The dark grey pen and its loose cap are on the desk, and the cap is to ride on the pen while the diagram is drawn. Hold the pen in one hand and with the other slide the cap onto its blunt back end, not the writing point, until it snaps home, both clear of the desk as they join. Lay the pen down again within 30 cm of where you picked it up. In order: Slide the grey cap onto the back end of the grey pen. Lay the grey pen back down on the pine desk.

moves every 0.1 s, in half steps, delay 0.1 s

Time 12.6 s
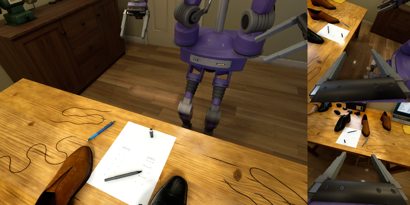C543 R475574427481560422403500524080e572501521 L579567376422559518504475597080e619497462

hold
R503504490 L489504492
R505510476502498500500 L470512482498498500500
R509518459506494499500 L446522467496496497500
R511524445508494499500 L425530454494494497500
R515530435510494499500 L414536446492492497500
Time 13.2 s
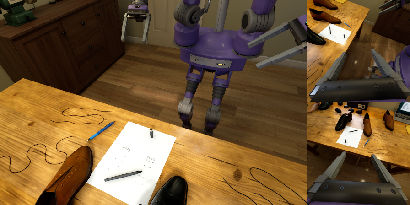C543 R476577421483562424402499521080e568500522 L571571371422560516502477597080e619498459

R515532433510492499500 L412538446492492497500
R515532435508492499500 L412540446494494499500
R515532435508492499500 L413540444494494499500
R516534436508492497500 L413542444492492497500
R514534437508494497500 L414544446492492497500
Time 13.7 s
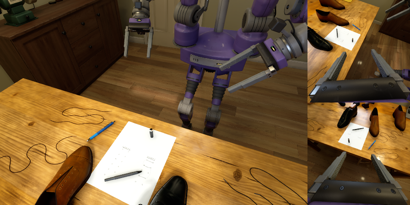C543 R480586403488568428401498515080e552496515 L548581356423563508496482598080e616502446

R514536439510494499500 L416546449492492499500
R514538437510492499460 L416546449492492499460
R514538437508492499500 L416548447492492497500
R514540439508494499500 L416550447494494497500
R516540442508494499500 L418552449494494497500
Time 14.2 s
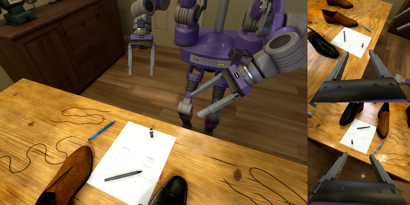C543 R484596386493574434400498508063e539497501 L525594342424565499489489599057e607510432

R516542442508492499500 L420554449492492497500
R514544441508492499500 L420554451492492499500
R511544443508494497500 L422556451494494499500
R513546443508494499500 L422560451494494497500
R513548445506494499500 L424562452494492497500
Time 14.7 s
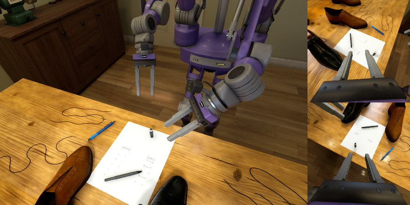C543 R488608371498580439400499502040e530502485 L504609328425566492484494598040e595525419

R513548447506494499500 L425564454494494499500
R513550449508494499500 L427566454494494499500
R510544455506494499500 L438558462494494499500
R507534465504496499500 L453546472494496497500
R507520481 L472528482
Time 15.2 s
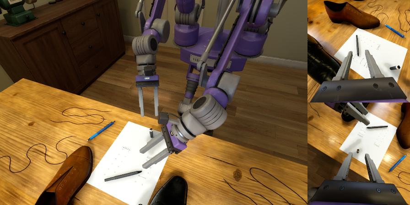C543 R491620357502583444400500497040e524510469 L485625317427567485479499598040e584547409

R503508494 L489512492498498500500
hold
L502498502
hold
hold
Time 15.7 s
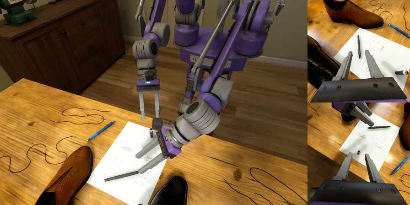C543 R492622356502583445400500496040e523512466 L483627315428567483477500597040e581552408

hold
R501508496502500500486 L492510497500500500486
R501520490 L482524496
R500532484 L472540494
R499538480 L469548494
R501542480 L474542495
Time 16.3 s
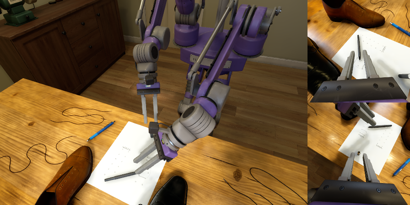C543 R492626354502584445400500496026e522515463 L479632315428567483478500597026e579558407

R502542482 L484532496500502502500
R502534488 L492522499
R501524492 L496512499500500500500
R501516496 L496504499
R501510496 L498502500
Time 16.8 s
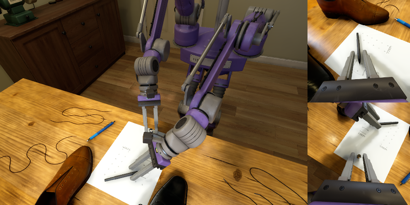C543 R492635350502584445400500496026e520521457 L475640314427567484478500598026e577569406

R500506498
hold
hold
R498500500500500500474 L500500500500500500490
L500500500500500500490
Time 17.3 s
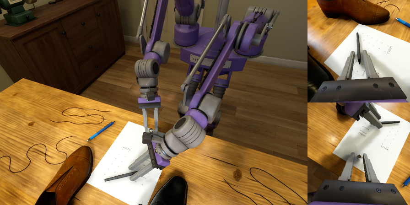C543 R492637350502584445400500496026e520522456 L475640314427567484478500598026e577569406

R500500500 L500500500500500500490
L500500500500500500492
L500500500500500500492
L500500500500500500495
L500500500500500500495
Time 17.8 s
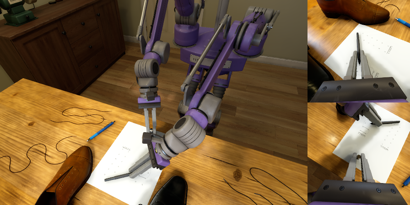C543 R492637350502584445400500496012e520522456 L475640314427567484478500598009e577569406

hold
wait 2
R500476500499500496500 L502482502500502502500
R500452502498500488500 L505462505499504506500
R497430504497500477500 L516442514496508514500
R496422503494502467500 L527432524495512520500
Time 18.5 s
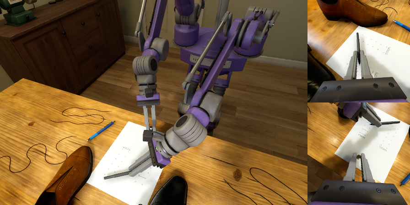C543 R492632350505583445400504496012e520520458 L475636314426565484479500598009e578566406

R491424505493504463500 L538434531495514524500
R491432507493502463500 L542444536495514526500
R491438505493502463500 L546454536495516526500
R489442505493502463500 L547460538495516526500
R489446507493502463500 L549464539495516526500
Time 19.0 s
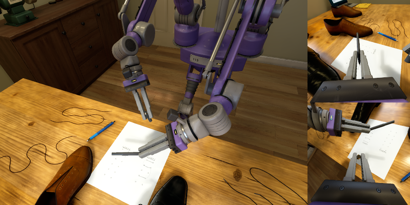C543 R490613351530575440406535498012e517516464 L485621323413548491491502600009e586546408

R487450506493502463500 L549468541495516526500
R487452506493504463500 L551470541493516525500
R487454506493504463500 L553472543493516525500
R487454506493502463500 L553474543495516524500
R487456506493502463500 L553478541495516524500
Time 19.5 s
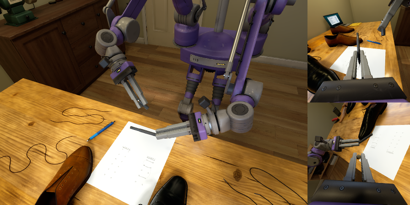C543 R487599353550557435424565497012e511517466 L499612334403526501503508600009e594539409

R489464507494502469500 L542484534495514520500
R491476505497502479500 L531488524496510514500
R496488501497500490500 L517494512499506508500
R498496500499500496500
hold
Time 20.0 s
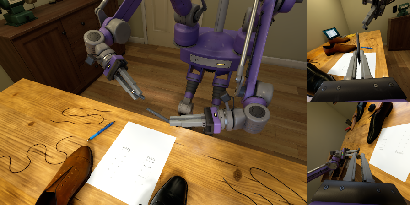C543 R484591354561541432441580495012e507520465 L509607342401511510511513598009e598538408

L498500500
hold
hold
hold
R499498492
R498498482
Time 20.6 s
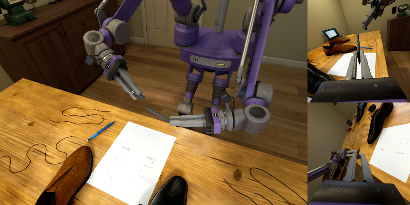C543 R484591354561541432441581495012e507520465 L509608342401511510512513598009e597538408

R498498467
R497498461498502500500
R500498466
R505502476
R508504487
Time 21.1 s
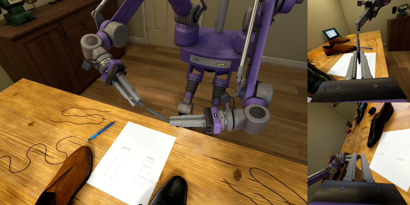C543 R484591346561540432441581495012e506524462 L509608342401511510512513598009e597538408

R509508495
R510508497
R510508497
R512508498
R512508498
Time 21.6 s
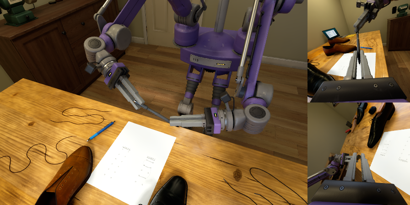C543 R487593344561540431441581495012e506524461 L509608342401511510512513598009e597538408

R512508498
R510508497
R508506499
hold
hold
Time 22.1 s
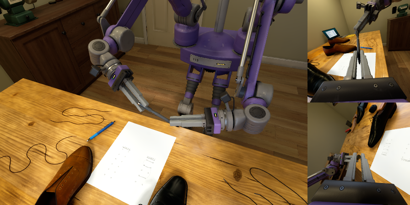C543 R489594344561540431441581495012e507524460 L509608342401511510512513598009e597538408

hold
R508508497
R519514496
R521516495
R519514496
R517512496
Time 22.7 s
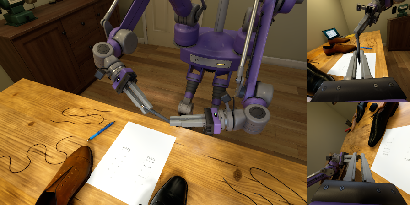C543 R492597343561540431441581495012e508524460 L509608342401511510512513598009e597538408

R519510496
hold
R512506498
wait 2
R506502499
R500500500502498500535
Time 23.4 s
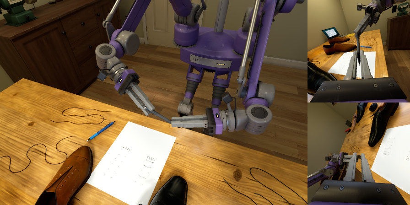C543 R494598343560539431441581495012e508524459 L510608341401512510512513598009e598538407

R500500500
hold
hold
hold
hold
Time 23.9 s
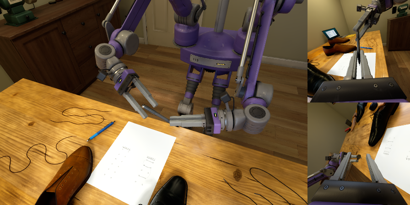C543 R494598343561540431441581495047e508525459 L509608342401511510512513598009e597538408

R498498502 L502502500
R489492511 L512508498
R477484523 L521516495500498498500
R463476537 L516526488502496486500
R451468548 L502534482504496472500
R445462551 L483536480504496466500
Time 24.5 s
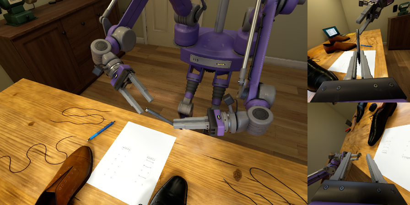C543 R489595347561540431441581495047e507523462 L512611340401514509511512599009e598538407

R445462547 L465536477502494466500
R455470534 L453534476502492466500
R467478524 L445534475504492466500
R482488512 L437538474504494466500
L433544473502494466500
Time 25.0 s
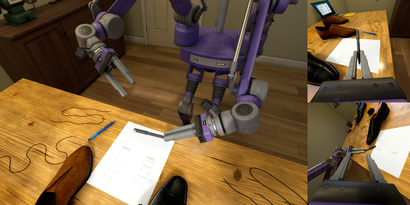C543 R477586358561540431441581495047e505519468 L502620334410544505508505600009e594539409

L433554475502494468500
L436562478502494472500
L456560484503494480500
L477550491501496490500
L492532497
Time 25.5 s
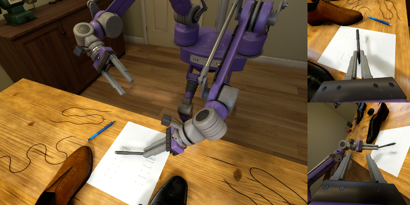C543 R476586359561540431441581495047e505519468 L486635328425566504505500600009e583554407

L500518500
hold
L500502500
hold
hold
L500500500500500500523
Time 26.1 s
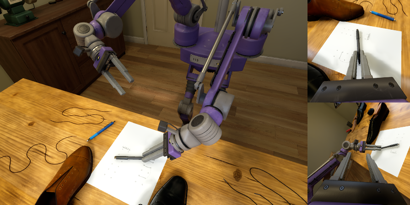C543 R476586359561540431441581495047e505519468 L485640327425566503504500600009e582558406

hold
hold
hold
hold
hold
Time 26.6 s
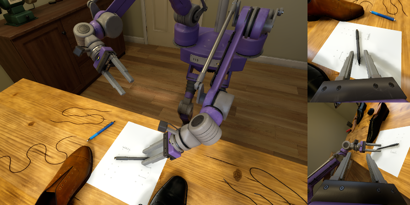C543 R476586359561540431441581495047e505519468 L485640327425566503504500600032e582558406

L504490501
L508474499
L518450498
L530430500
L540420499
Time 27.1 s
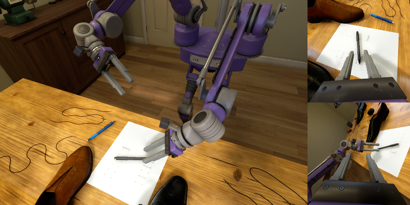C543 R476586358561540431441581495047e505520468 L487634327425566503504500600032e583553407

L545420498
L543430498
L534448498
L522468499
R500500500 L510486499
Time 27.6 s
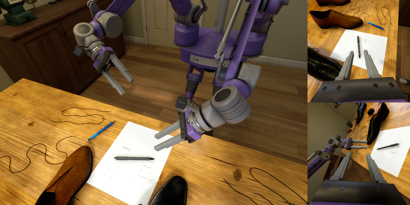C543 R476586359561540431441581495047e505519468 L498615327425566503504500600032e590538411

hold
L500500500
hold
hold
hold
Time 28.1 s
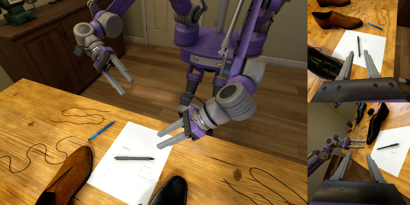C543 R476586359561540431441581495047e505519468 L499613327425566503504500600032e591537411

hold
hold
hold
hold
hold
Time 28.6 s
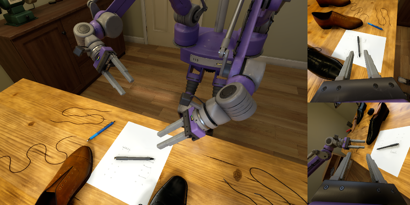C543 R476586359561540431441581495047e505519468 L499613327425566503504500600032e591537411

done
